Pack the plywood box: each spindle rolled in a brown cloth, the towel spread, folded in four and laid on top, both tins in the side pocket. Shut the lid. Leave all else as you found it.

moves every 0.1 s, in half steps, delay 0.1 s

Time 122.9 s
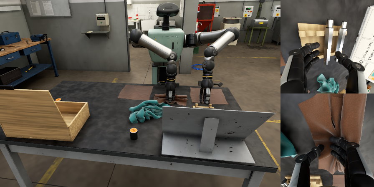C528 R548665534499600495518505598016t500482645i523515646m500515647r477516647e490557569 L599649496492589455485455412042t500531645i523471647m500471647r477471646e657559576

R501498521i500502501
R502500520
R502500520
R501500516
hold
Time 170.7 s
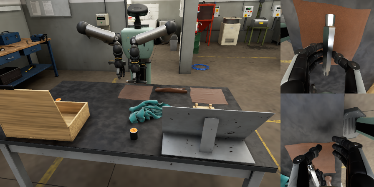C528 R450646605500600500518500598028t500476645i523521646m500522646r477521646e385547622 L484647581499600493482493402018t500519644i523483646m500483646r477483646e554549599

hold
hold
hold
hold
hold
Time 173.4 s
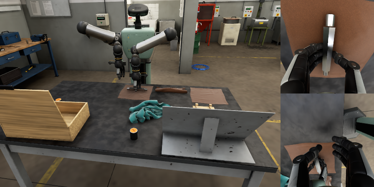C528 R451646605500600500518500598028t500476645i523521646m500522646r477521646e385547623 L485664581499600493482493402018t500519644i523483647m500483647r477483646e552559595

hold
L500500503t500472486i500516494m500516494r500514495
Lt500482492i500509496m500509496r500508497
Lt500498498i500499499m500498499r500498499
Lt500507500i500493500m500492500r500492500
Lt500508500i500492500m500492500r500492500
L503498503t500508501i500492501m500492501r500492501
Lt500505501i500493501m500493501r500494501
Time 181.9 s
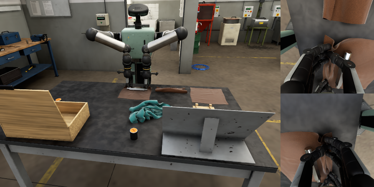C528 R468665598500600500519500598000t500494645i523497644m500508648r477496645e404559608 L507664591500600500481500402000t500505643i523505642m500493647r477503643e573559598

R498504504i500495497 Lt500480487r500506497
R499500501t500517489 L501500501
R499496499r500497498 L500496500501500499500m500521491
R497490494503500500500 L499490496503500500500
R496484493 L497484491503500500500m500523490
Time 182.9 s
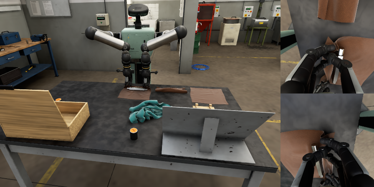C528 R467659594501600504518496598000t500503641i523491640m500511650r477488640e402556609 L506659586501600505481505402000t500496640i523511639m500488649r477511639e571557598

R496490479507500499500i500499500m500477490 L495490480507500499500t500483489i500502500
R496492479507500499500 L496492479507500499500i500502500m500527488r500502500
R495494477507500499500t500516489m500476489 L495494477507500499500t500482488m500528488r500502500
R495496477507500499500 L495498477507500499500
R495500477507500499500 L495500477509500497500t500509504i500484507m500510497r500485507
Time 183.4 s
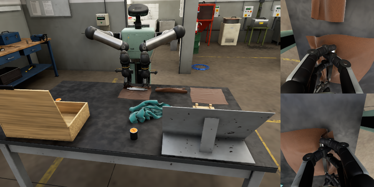C528 R466657588502599511518489598000t500503641i523490640m500511650r477487640e403556609 L504657580502599512481512402000t500496641i523513639m500487650r477513639e566557597

R497500476509500497500 L497500476509500497500i500482507m500509496r500482507
R497502476510500499500i500499500 L495502477509500497500t500510503m500508497r500484506
R495504477508500500500 L495504477510500499500m500506497
R495504477507500499500 L495504477508500500500
R496504479507500499500t500517489 L496504479507500499500
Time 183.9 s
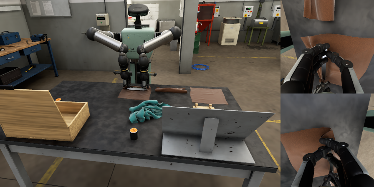C528 R465658581503598519518480596000t500503641i523489640m500512650r477487640e407558607 L503658574504598521482521404000t500506645i523496646m500491649r477496646e559559596

R496504481507500499500m500475489 L496504484504500499500t500499499
R496504487504500499500 L496502487504500499500t500495497i500502499m500506497r500502499
R496502490504500499500i500499500 L499502490504500499500t500496498m500505498
R499502493 L499502493
L500500497i500501500r500501500
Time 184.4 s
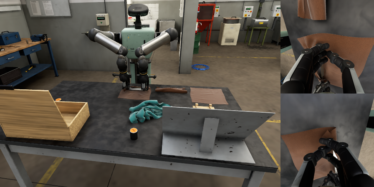C528 R464659576505597525518474595000t500504641i523489640m500512650r477487640e410559605 L502659569505597525482526405000t500506644i523497646m500492648r477497646e553560595

L500500500500500500500
R500498503500500500500
hold
L501498501
hold
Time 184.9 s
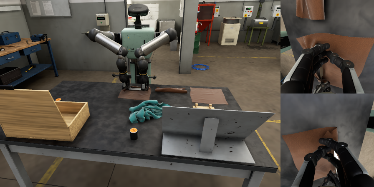C528 R464659576505597525518474595000t500503642i523488640m500513650r477487640e410560605 L502659569505597526482526405000t500506644i523498646m500492648r477498646e552560595

Lt500498499
L503498503
Lm500504498
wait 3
Rm500473488
hold
hold
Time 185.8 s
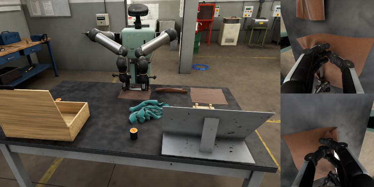C528 R464659576505597525518474595000t500504642i523488640m500513651r477487640e410560605 L503659569505597526482526405000t500506644i523498646m500492648r477498646e553560595

Rt500516489
hold
hold
hold
hold
hold
Lt500499499
hold
Lm500504499
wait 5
Lt500498499
hold
hold
hold
hold
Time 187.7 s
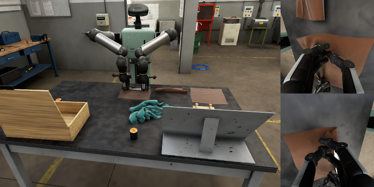C528 R464659576505597525518474595000t500505642i523488640m500513651r477487640e410560605 L503659569505597526482526405000t500506644i523498646m500492648r477498646e553560595

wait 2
R501496507 L501494507
R502494511497500500500 L504490510497500500500t500502500i500497501m500500499r500497501
R502492517493500501500 L507484516496500501500t500511501i500488501m500491499r500487501
R503492524491500503500 L506480521493500501500t500520501i500483500m500488499r500483500
R503492527491500503500e490488507 L506480524491500503500t500520501i500483500m500482500r500483500
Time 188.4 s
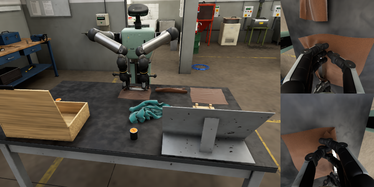C528 R464658579504598522518478596000t500504642i523488640m500513651r477487640e407558607 L504656571505597522482523404009t500514645i523489646m500487647r477489646e557558596

R505490528490500501500 L506480527491500503500t500514500i500486500m500487500r500486500
R505492528490500501500 L509484530490500501500
R503496530491500503500 L509488533490500501500e528486509
R503498530491500503500t500490503i500516507m500491496r500517507 L507494534491500503500t500501500m500499500
R505498528492500500500t500489503 L507496534491500503500t500499500i500499500m500501499
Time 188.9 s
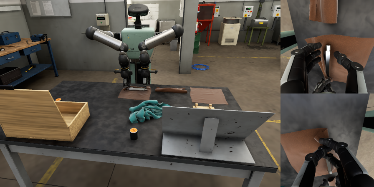C528 R465657586502599513518487598000t500504642i523490641m500513651r477490641e404556609 L505653579503599513481514403036t500528645i523476646m500474647r477475647e567554598

R505500528492500500500t500489502i500514505m500492496 L507498537493500501500t500499500
R506504530491500503500t500493502r500506502 L506500538492500500500m500501500
R505506528491500503500 L506504536490500501500
R505508528493500501500 L506508533491500503500
R505512526493500501500 L506512533494500503500
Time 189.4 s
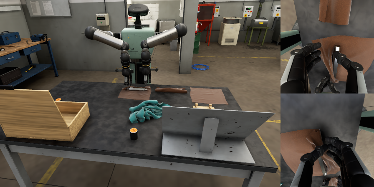C528 R467658593501600505518495598000t500493645i523504646m500508648r477504647e402556609 L507654588501600505481505402034t500527645i523475646m500475647r477475647e573554600

R503514524t500504498i500499500m500495498r500499499 L505514531496500501500
R505514523496500501500t500513493i500494497m500490496r500494497 L503516527494500500500
R502514520t500517490i500491496m500488495r500492496 L504516521
R502514517497500500500t500511494i500495498m500491496r500495498 L504516519497500500500
R502512514t500503499i500501501m500493498r500501501 L502514514
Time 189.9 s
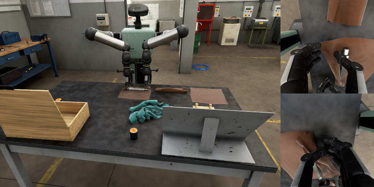C528 R468662598500600501518499598000t500497643i523497643m500509648r477497644e403558608 L508659594501600501481501402034t500527645i523475646m500475647r477475647e575557600

R502508511t500498500i500505502m500495498r500505502 L502510511499500501500
R501504507499500501500t500498500i500505502m500495498r500505502 L501506507
hold
R500500503 L500500503
hold
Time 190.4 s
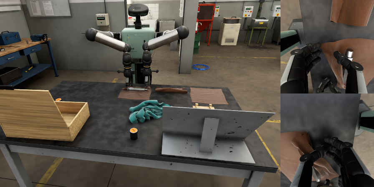C528 R468664599499600500518500598000t500494643i523502646m500508648r477502646e404559608 L508660595500600501481501402034t500527645i523475646m500475647r477475647e575558599

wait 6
R497494500t500498500i500504501m500500499r500504501
R496488498501500499500t500483503i500519503m500515501r500519503e497488506
R494480497504500499500t500467502i500534502m500525501r500534502e493486507
R493474496504500499500t500464501i500536500m500529500r500536500e491488508
R492474491507500499500t500472499 L499500501
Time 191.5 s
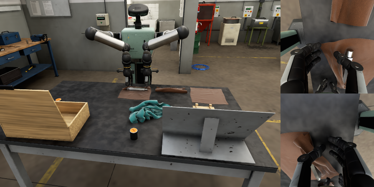C528 R467661599500600502518498598030t500476646i523524648m500523649r477523649e402556609 L508660595500600501481501402034t500527645i523475646m500475647r477475647e575558599

R491474487507500499500m500516498
R489476483509500497500t500493499
R488480481510500499500 L500498503
R486482480511500498500m500502500
R488486478511500498500
